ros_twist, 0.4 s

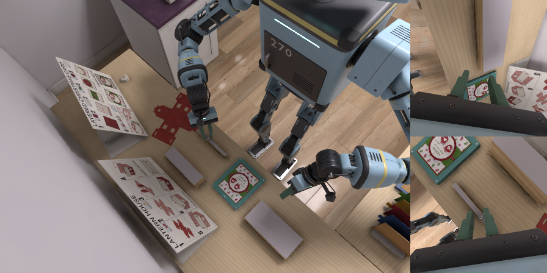R 427 -107 874, 20 37 -91, 88 -48 0, 21. L 395 288 922, 50 -16 -85, 81 -26 53, 40. Camera 705 331 1974, -22 -36 -91, -73 68 -10

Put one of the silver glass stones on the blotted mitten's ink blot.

right_twist: {linear: {x: -0.003, y: -0.011, z: -0.019}, angular: {x: 0.00, y: -0.01, z: -0.02}}
right_gripper: {position: 0.021}
left_twist: {linear: {x: 0.000, y: 0.000, z: 0.000}, angular: {x: 0.00, y: 0.00, z: 0.00}}
left_gripper: {position: 0.040}
